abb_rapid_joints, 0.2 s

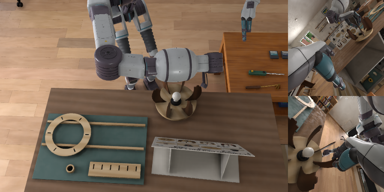R joints 128 18 -99 92 134 -109 -151, 572 38 198, -26 21 -94, -74 -67 6, 0, tips 21 47 152, 33 67 155, 9 67 154. L joints 112 113 -82 134 108 -33 -32, 501 435 235, 37 -6 -93, -70 63 -32, 83, tips 21 14 152, 22 -125 154, 8 -54 93. Torso joints 393. Base. Camera 1276 -447 1394, -48 17 -86, 40 91 -4
T_ROB_R: MoveAbsJ [128.5,17.9,-98.8,92.3,133.8,-109.4,-150.7], vmax, fine, tool0;
T_ROB_R: g_MoveTo 0.0;
T_ROB_R: Set_thumb [21.4,47.3,152.5];
T_ROB_R: Set_index [33.1,66.9,154.8];
T_ROB_R: Set_middle [8.7,66.6,153.7];
T_ROB_L: MoveAbsJ [112.0,113.2,-81.7,134.2,108.5,-32.6,-31.8], vmax, fine, tool0;
T_ROB_L: g_MoveTo 82.7;
T_ROB_L: Set_thumb [21.2,13.8,151.7];
T_ROB_L: Set_index [21.6,-124.5,154.3];
T_ROB_L: Set_middle [8.1,-53.9,93.0];
Set_torso [392.7];
Set_base [0.0,0.0,0.0];

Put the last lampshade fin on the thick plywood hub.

T_ROB_R: MoveAbsJ [128.2,18.0,-98.8,92.6,133.6,-109.2,-150.6], vmax, fine, tool0;
T_ROB_R: g_MoveTo 0.2;
T_ROB_R: Set_thumb [22.7,61.0,147.6];
T_ROB_R: Set_index [31.7,60.0,152.3];
T_ROB_R: Set_middle [8.8,61.1,151.0];
T_ROB_L: g_MoveTo 83.1;
T_ROB_L: Set_thumb [22.0,13.4,152.4];
T_ROB_L: Set_index [21.7,-128.9,153.1];
T_ROB_L: Set_middle [8.1,-53.9,92.9];
Set_base [0.1,0.1,0.0];
